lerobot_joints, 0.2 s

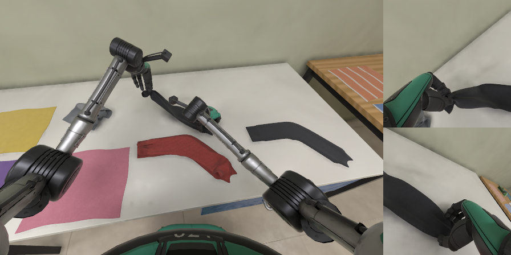R joints 33 4 -44 79 -12 -89 73, 538 -55 815, -1 -1 -100, 83 -55 0, 44, tips 15 18 124, 21 76 125, 4 76 125, -13 76 122, -28 76 109. L joints 45 18 -28 86 14 -84 33, 618 170 955, -1 0 -100, -99 -15 1, 0, tips 15 -40 125, 21 -52 126, 6 -50 125, -13 -47 121, -28 -49 110. Torso joints 310. Base. Head 0 49. Camera 104 0 1359, 61 0 -79, 0 -100 0
{"right_j1.pos": 33.5, "right_j2.pos": 4.0, "right_j3.pos": -43.8, "right_j4.pos": 79.0, "right_j5.pos": -12.5, "right_j6.pos": -88.7, "right_j7.pos": 73.1, "right_grip.pos": 45, "right_thumb_x.pos": 14.9, "right_thumb_y.pos": 17.5, "right_thumb_z.pos": 124.4, "right_index_x.pos": 20.8, "right_index_y.pos": 76.0, "right_index_z.pos": 125.4, "right_middle_x.pos": 3.7, "right_middle_y.pos": 76.3, "right_middle_z.pos": 124.9, "right_ring_x.pos": -12.8, "right_ring_y.pos": 76.4, "right_ring_z.pos": 121.7, "right_little_x.pos": -27.9, "right_little_y.pos": 76.0, "right_little_z.pos": 108.9, "left_j1.pos": 44.8, "left_j2.pos": 18.3, "left_j3.pos": -28.4, "left_j4.pos": 85.7, "left_j5.pos": 14.2, "left_j6.pos": -83.8, "left_j7.pos": 32.9, "left_grip.pos": 0, "left_thumb_x.pos": 15.3, "left_thumb_y.pos": -40.5, "left_thumb_z.pos": 125.3, "left_index_x.pos": 21.2, "left_index_y.pos": -52.5, "left_index_z.pos": 126.2, "left_middle_x.pos": 5.8, "left_middle_y.pos": -50.2, "left_middle_z.pos": 125.2, "left_ring_x.pos": -12.7, "left_ring_y.pos": -46.7, "left_ring_z.pos": 121.4, "left_little_x.pos": -27.7, "left_little_y.pos": -49.5, "left_little_z.pos": 109.5, "t1.pos": 310.4, "forward.pos": 0.0, "left.pos": 0.0, "turn_left.pos": 0.0, "pan.pos": 0.1, "tilt.pos": 48.7}

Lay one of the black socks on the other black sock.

{"right_j1.pos": 33.5, "right_j2.pos": 4.0, "right_j3.pos": -43.7, "right_j4.pos": 78.9, "right_j5.pos": -12.3, "right_j6.pos": -88.6, "right_j7.pos": 73.1, "right_grip.pos": 37, "right_thumb_x.pos": 14.9, "right_thumb_y.pos": 21.5, "right_thumb_z.pos": 124.3, "right_index_x.pos": 20.8, "right_index_y.pos": 71.0, "right_index_z.pos": 125.3, "right_middle_x.pos": 3.7, "right_middle_y.pos": 72.3, "right_middle_z.pos": 124.9, "right_ring_x.pos": -12.8, "right_ring_y.pos": 71.5, "right_ring_z.pos": 121.7, "right_little_x.pos": -27.9, "right_little_y.pos": 70.0, "right_little_z.pos": 108.9, "left_j1.pos": 44.8, "left_j2.pos": 18.3, "left_j3.pos": -28.4, "left_j4.pos": 85.6, "left_j5.pos": 14.2, "left_j6.pos": -83.8, "left_j7.pos": 32.9, "left_grip.pos": 0, "left_thumb_x.pos": 20.8, "left_thumb_y.pos": -81.8, "left_thumb_z.pos": 101.8, "left_index_x.pos": 18.8, "left_index_y.pos": -28.6, "left_index_z.pos": 114.7, "left_middle_x.pos": 5.0, "left_middle_y.pos": -40.3, "left_middle_z.pos": 119.8, "left_ring_x.pos": -12.7, "left_ring_y.pos": -47.0, "left_ring_z.pos": 121.4, "left_little_x.pos": -27.7, "left_little_y.pos": -49.4, "left_little_z.pos": 109.5, "t1.pos": 310.4, "forward.pos": 0.0, "left.pos": 0.0, "turn_left.pos": 0.0, "pan.pos": 0.1, "tilt.pos": 48.7}
